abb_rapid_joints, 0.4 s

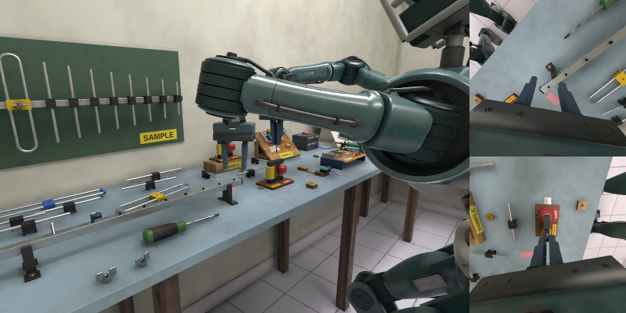R joints 115 18 -106 87 -65 85 -31, 469 -44 153, -1 -1 -100, -100 -10 1, 8. L joints 107 40 -100 97 102 -89 -7, 476 174 118, 1 0 -100, 89 45 1, 43. Torso joints 244. Base. Camera 4 739 323, 62 -75 -24, -77 -64 -2
T_ROB_R: MoveAbsJ [115.3,17.7,-105.8,86.7,-65.4,84.9,-31.2], vmax, fine, tool0;
T_ROB_R: g_MoveTo 7.6;
T_ROB_L: MoveAbsJ [106.7,39.7,-100.3,97.4,102.1,-88.8,-6.8], vmax, fine, tool0;
T_ROB_L: g_MoveTo 42.8;
Set_torso [243.7];
Set_base [0.0,0.0,0.0];

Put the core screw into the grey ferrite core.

T_ROB_R: MoveAbsJ [114.5,17.4,-106.2,86.6,-66.2,84.0,-31.1], vmax, fine, tool0;
T_ROB_R: g_MoveTo 0.0;
Set_base [-0.2,0.0,0.0];
